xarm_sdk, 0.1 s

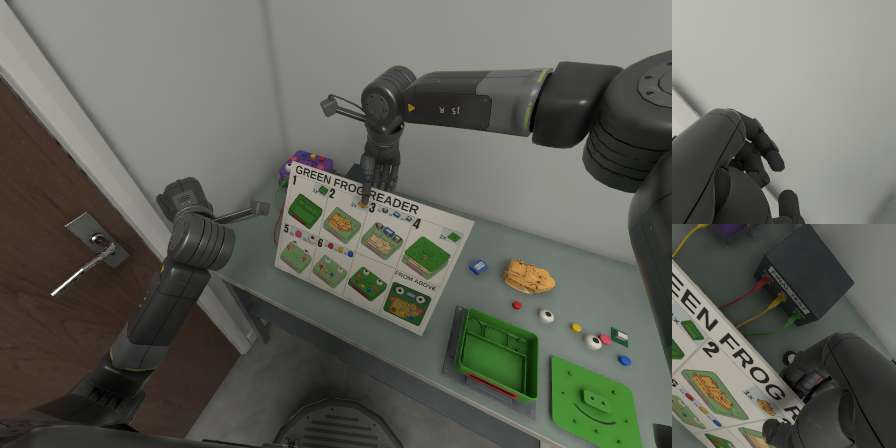R 518 -12 252, -47 8 -88, 87 -12 -47, 19, tips 15 30 124, 21 65 126, 3 63 125, -12 64 122, -28 63 109. L 450 341 250, 44 37 -82, -63 -53 -57, 9, tips 18 -30 107, 18 -64 108, 7 -43 74, -10 -40 66, -21 -39 60. Base. Head 6 49. Camera 71 9 668, 65 7 -75, 10 -99 0
right.set_servo_cartesian([517.8, -11.8, 252.2, -151.7, -0.9, 81.6])
right.set_gripper_position(172)
right.move_thumb(15.2, 29.9, 124.3)
right.move_index(20.9, 65.3, 125.6)
right.move_middle(3.2, 63.3, 125.1)
right.move_ring(-12.4, 63.9, 122.0)
right.move_little(-28.1, 63.4, 109.2)
left.set_servo_cartesian([449.7, 341.0, 250.3, -145.2, -0.1, -49.9])
left.set_gripper_position(80)
left.move_thumb(17.8, -29.8, 106.5)
left.move_index(17.5, -64.2, 108.0)
left.move_middle(6.7, -43.4, 74.3)
left.move_ring(-9.7, -40.0, 65.9)
left.move_little(-21.1, -39.2, 59.5)
base.move(0.0, 0.0, 0.0)
head.move(5.9, 48.7)

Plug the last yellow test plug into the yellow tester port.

right.set_servo_cartesian([518.1, -11.8, 252.3, -151.7, -0.9, 81.6])
right.set_gripper_position(201)
right.move_thumb(15.2, 27.9, 124.3)
right.move_index(20.9, 66.0, 125.6)
right.move_middle(4.2, 65.7, 125.0)
right.move_ring(-12.5, 66.6, 122.0)
right.move_little(-28.1, 68.3, 108.7)
left.set_servo_cartesian([449.7, 341.0, 250.3, -145.3, -0.1, -49.9])
left.set_gripper_position(82)
left.move_thumb(17.7, -29.0, 106.4)
left.move_index(17.4, -64.8, 107.8)
left.move_middle(6.6, -43.5, 73.7)
left.move_ring(-9.7, -40.0, 65.7)
left.move_little(-20.9, -39.2, 59.6)
